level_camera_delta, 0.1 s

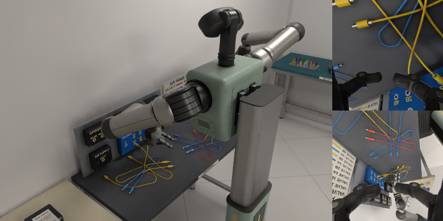R 334 732 1672, -50 82 -29, 49 0 -87, 20, tips 0 -20 129, 23 99 132, 0 18 131, -23 103 129. L -81 984 1427, 7 94 34, -100 4 9, 16, tips 0 17 129, 23 -98 133, 0 -16 131, -23 -103 129. Base. Camera 1077, -1 47 88, 100 2 0

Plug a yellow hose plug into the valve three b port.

R500500500t500500500i500505495m500500500r500500500 L510503484501534499501t500500500i500496496m500499500r500500500 B500500500
